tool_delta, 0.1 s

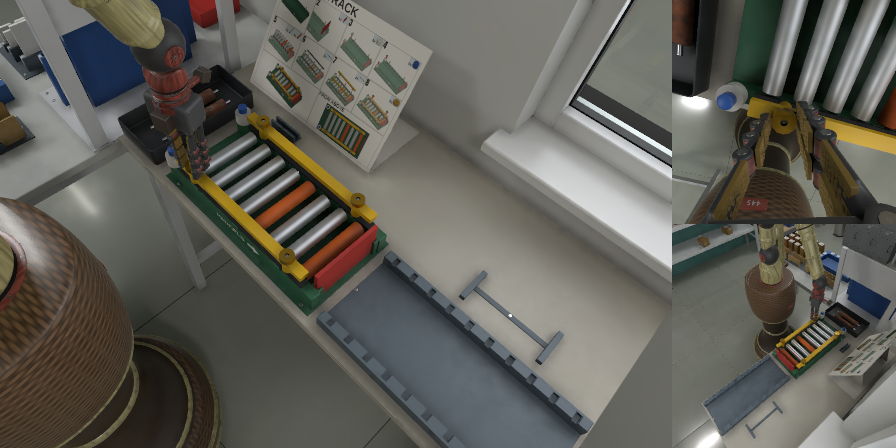R -249 779 648, -1 100 0, 89 1 -45, 30. Camera 1694, 5 84 55, 100 -6 0

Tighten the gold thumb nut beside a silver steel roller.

R499500500500500476507
